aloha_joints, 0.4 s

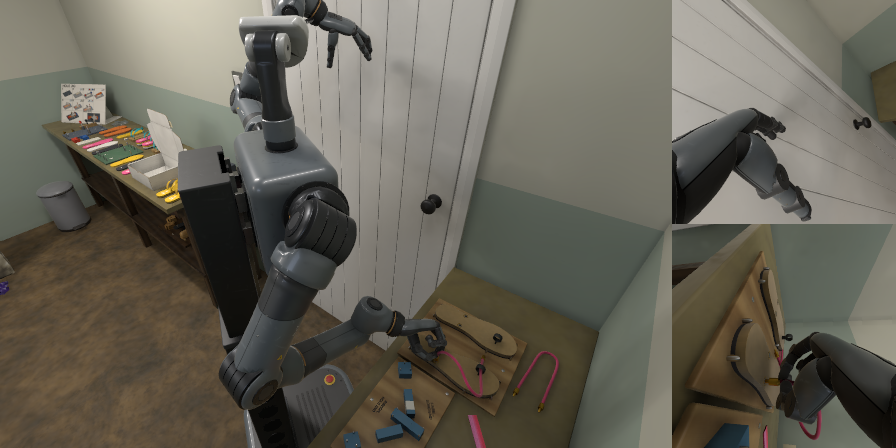R joints -40 18 -31 109 -83 -50 49, 341 -260 45, 27 -72 -64, 96 18 20, 0, tips 16 38 107, 25 54 109, 6 45 64, -14 42 57. L joints -22 92 87 125 108 -97 12, 354 372 659, 27 19 -95, -91 37 -19, 96, tips 17 13 122, 29 -106 123, 6 -107 125, -18 -107 121. Torso joints 761. Base. Camera -68 -663 848, 27 77 -58, 94 -35 -3
[-0.386, 1.602, 1.515, 2.180, 1.878, -1.690, 0.208, 1.00, 0.017, 0.013, 0.122, 0.029, -0.106, 0.123, 0.006, -0.107, 0.125, -0.018, -0.107, 0.121, -0.700, 0.306, -0.538, 1.905, -1.445, -0.875, 0.859, 0.00, 0.016, 0.038, 0.107, 0.025, 0.054, 0.109, 0.006, 0.045, 0.064, -0.014, 0.042, 0.057, 0.761, 0.000, 0.000, 0.000]

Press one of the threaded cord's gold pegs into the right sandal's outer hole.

[-0.386, 1.603, 1.514, 2.180, 1.878, -1.689, 0.208, 1.00, 0.017, 0.013, 0.122, 0.029, -0.106, 0.123, 0.006, -0.107, 0.125, -0.018, -0.107, 0.121, -0.704, 0.318, -0.540, 1.905, -1.453, -0.868, 0.874, 0.00, 0.018, 0.042, 0.105, 0.025, 0.048, 0.106, 0.006, 0.044, 0.066, -0.014, 0.042, 0.058, 0.761, 0.000, 0.000, 0.000]
